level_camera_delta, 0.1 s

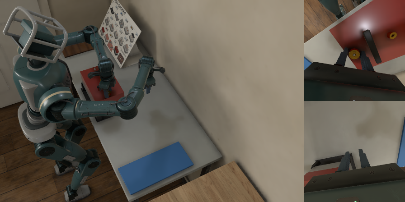R 12 1323 1157, 0 100 0, 46 0 -89, 28. L -200 1343 1142, -1 100 0, 26 0 97, 38. Base. Camera 2319, 2 78 63, 100 -3 0

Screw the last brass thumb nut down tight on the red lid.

L500493501500500500500 B500500500
